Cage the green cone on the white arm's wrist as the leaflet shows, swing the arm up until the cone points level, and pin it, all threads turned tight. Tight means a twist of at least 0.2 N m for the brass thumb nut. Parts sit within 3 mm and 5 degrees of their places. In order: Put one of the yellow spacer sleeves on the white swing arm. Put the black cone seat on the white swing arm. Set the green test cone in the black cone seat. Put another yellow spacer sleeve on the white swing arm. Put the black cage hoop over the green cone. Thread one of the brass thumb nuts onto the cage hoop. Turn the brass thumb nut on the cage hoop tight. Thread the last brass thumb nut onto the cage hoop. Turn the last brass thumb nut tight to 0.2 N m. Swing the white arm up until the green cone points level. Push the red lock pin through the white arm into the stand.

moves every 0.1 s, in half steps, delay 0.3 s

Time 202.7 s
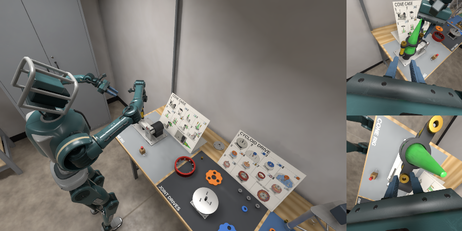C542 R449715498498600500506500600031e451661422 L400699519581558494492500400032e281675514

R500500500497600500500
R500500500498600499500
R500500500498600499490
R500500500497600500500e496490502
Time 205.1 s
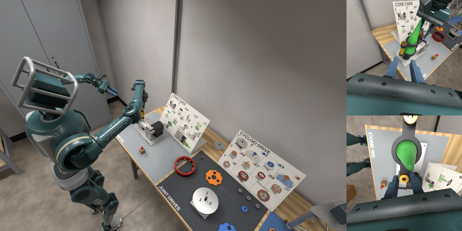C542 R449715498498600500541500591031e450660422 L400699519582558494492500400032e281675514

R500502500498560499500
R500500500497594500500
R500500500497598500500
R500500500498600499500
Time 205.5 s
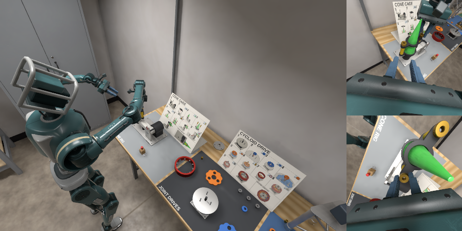C542 R449715498498600500510500600024e451661422 L401699519582558494492500400032e281675514

R500500500498600499490
R500500500497598500500
R500500500497600500500
R502500501498600499500
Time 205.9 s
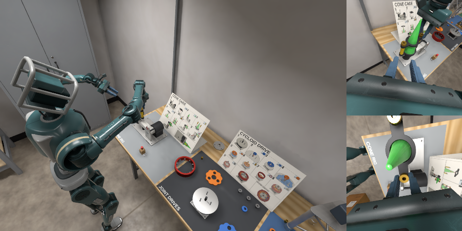C542 R449715497498600500568501573024e450659422 L400699519581558494492500400032e281675514

R502500501498594499510
R502500501500562500507
R499500502500518500500
R500498500500464500500
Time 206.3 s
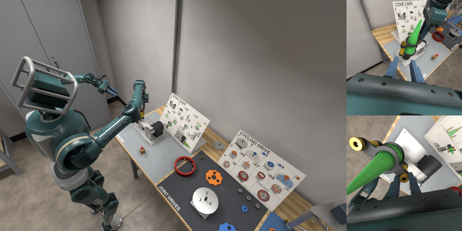C542 R449715497498600500600502498025e450658422 L400699519582558494492500400032e281675514

R500498500502420501500
R500500500502402501500
R501502498503400500500
R500502500503398500500e501500498
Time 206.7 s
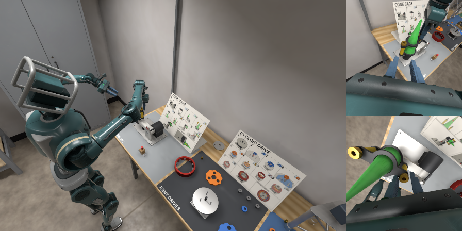C542 R449714498498600500600502500031e450658422 L400699519582558494492500400032e281675514

R500500500503400500500
R499500502500400500500
R500500500500400500500
R500500500502398501500
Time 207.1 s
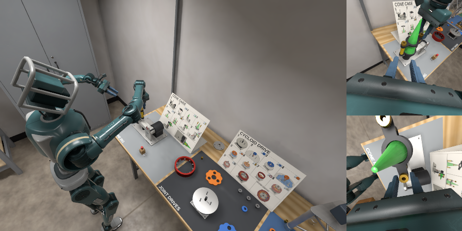C542 R449715498498600500572501569031e450659422 L400699519581558494492500400032e281675514

R501500498502412501486
R501500498500484500500
R500500500500558500500
R500500500498592499500
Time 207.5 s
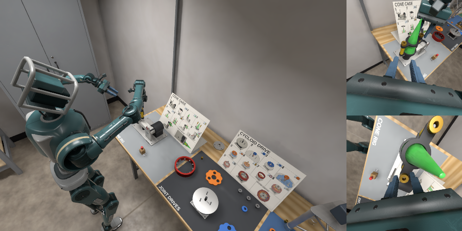C542 R449715498498600500505500600031e450660423 L400699519582558494492500400032e281675514

R500500500498600499500
R500500500497600500500
R500500500497598500490
R500500500498600499500
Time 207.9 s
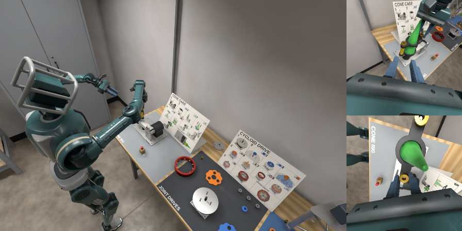C542 R449715497498600500545501589024e451660422 L400699519582558494492500400032e281675514

R500500500498600499500e496486502
R502500501498600499500
R502500501497592500500
R502498501500558500500
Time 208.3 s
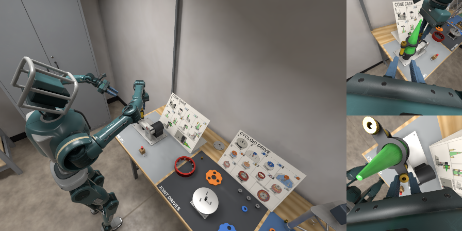C542 R449715497498600500594502534024e450659422 L400699519581558494492500400032e281675514

R502498501500520500500
hold
hold
R502498501500504500510
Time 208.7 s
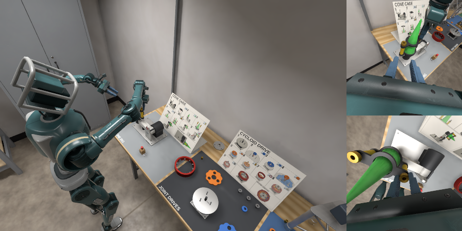C542 R449715497498600500598502481024e450657422 L400699519581558494492500400032e281675514

R502498501501498498507
R502500501503460500500
R500500500502420501500
R500500500502404501500
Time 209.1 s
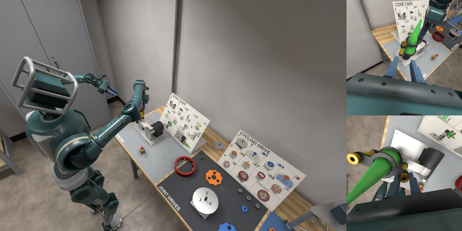C542 R449715497498600500598502479029e449657422 L400699519582558494492500400032e281675514

R500500500503400500500
R500500500503400500500
R500500500502400501500
R498502499502400501500
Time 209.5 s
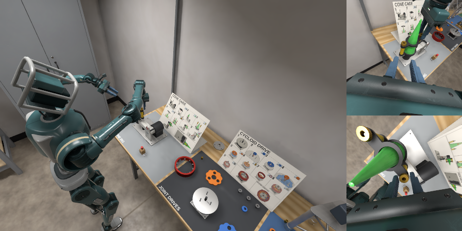C542 R449715498498600500593502537031e450658422 L400699519582558494492500400032e281675514

R500502500503398500500
R500500500503400500500
R500500500502412501486
R500500500500482500500
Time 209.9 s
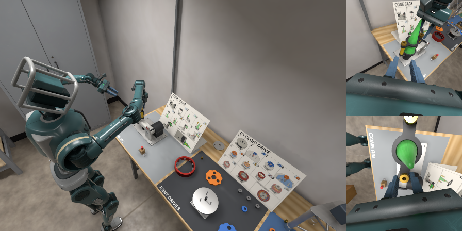C542 R449715497497600500542501591031e451660422 L400699519581558494492500400032e281675514

R500500500498558499500
R500500500497594500500
R500500500497600500500
R500500500497600500500e497488500
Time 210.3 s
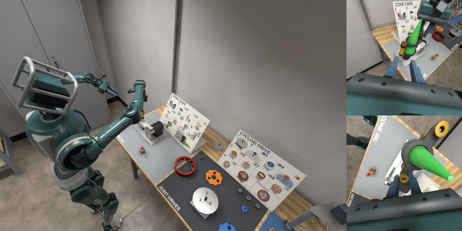C542 R449715498498600500509500600024e451661422 L400699519581558494492500400032e281675514

R500500500498600499490
R500500500497600497500
R500500500497600500500
R502498501497600500500
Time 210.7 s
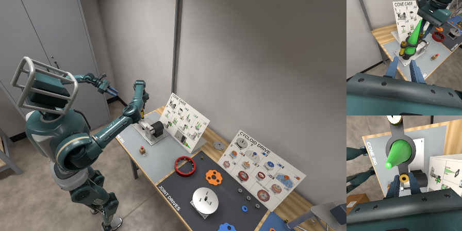C542 R449715497497600501575502566024e451660422 L400699519582558494492500400032e281675514

R502498501497594500510
R502498501498562499507
R500500500500518500500
R500502500502464501500
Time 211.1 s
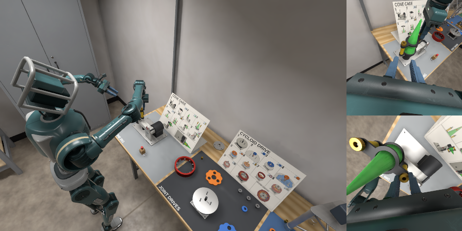C542 R449715497498600500600502497024e450658422 L400699519582558494492500400032e281675514

R500502500502420501500
R500500500503402500500
R500500500503400500500
R500500500502400501500
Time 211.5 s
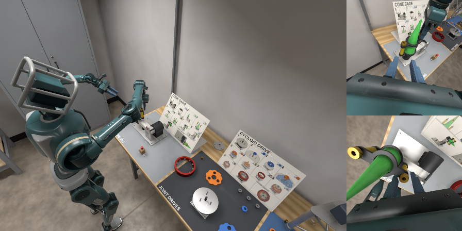C542 R449715498498600500600502500034e450658422 L400699519582558494492500400032e281675514

R500500500502400501500
R500500500503400500500
R500500500503400500500
R498500499502398501500
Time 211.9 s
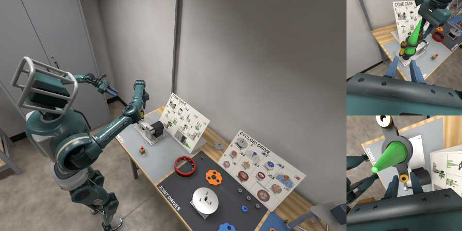C542 R449715498497600500572502569031e450660422 L400699519581558494492500400032e281675514

R498500499502412501486
R500500500500484500500
R500500500498560499500e497490500
R500500500498594499500
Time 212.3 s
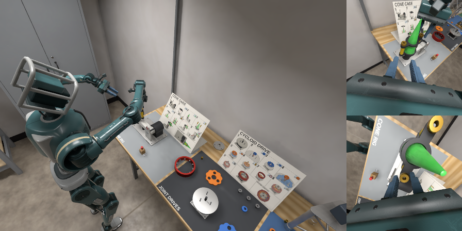C542 R449715497497600500505500600030e451661422 L400699519581558494492500400032e281675514

R500500500497598500500
R500500500497598500500
R500500500496600499490
R500500500497600500500
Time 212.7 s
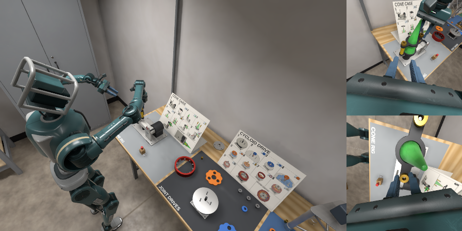C542 R449715498498600501546500589024e451660422 L400699519581558494492500400032e281676514

R500500500497600500500
R500500500497598500500
R502500501497592500500
R502500501498558499500
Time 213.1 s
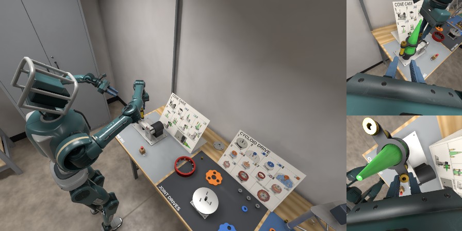C542 R449715498498600501594502533024e450659422 L400699519582558494492500400032e281676514

R502500501500520500500
hold
R502500501500500500500
hold
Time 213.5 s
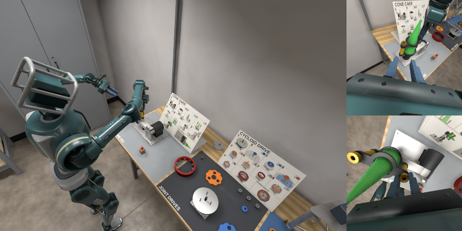C542 R449715498498600500598502481024e450658422 L400699519582558494492500400032e281676514

R502500501500500500510
R502500501500504500507
R502500501500498500500
R500500500500462500500
R498500499503422500500
R498500499503402500500
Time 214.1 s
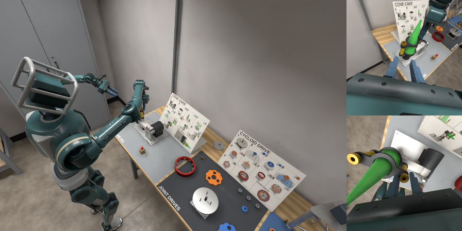C542 R449715498498600500598502479032e450658422 L400699519582558494492500400032e281676514

R501500498502398501500
R500500500502400501500
R500500500503400500500
R500500500503400500500e501498498
